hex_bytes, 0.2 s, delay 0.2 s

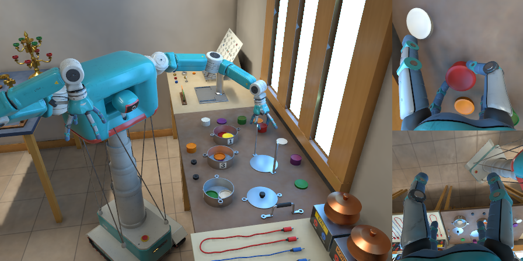R -400 599 963, 0 100 0, 67 0 74, 126, tips 0 -73 123, 72 0 123, 0 72 123, -72 0 123. L 335 938 1498, 16 97 -19, -76 0 -65, 48, tips 0 30 123, 87 0 116, 0 -31 123, -85 0 117. Base. Camera 1761, -1 54 84, 100 3 0

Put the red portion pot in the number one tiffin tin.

8008008008008008000008008008008008008008008008008008008007739846A67D08068C3BD48008008007E780081080080080080E800809800800800
